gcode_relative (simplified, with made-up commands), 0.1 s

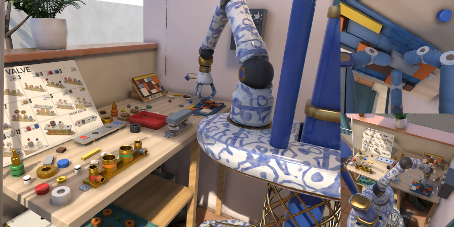R 385 -343 822, -1 1 -100, -3 -100 -1, 24, tips 0 -20 131, 18 9 133, -18 8 133. Base. Camera -123 893 1193, 47 -82 -32, -86 -50 3

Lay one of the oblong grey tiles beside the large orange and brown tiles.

G91 G1 X0.5 Y0.5 Z-0.4 A0.0 B0.0 C0.0 S9.5
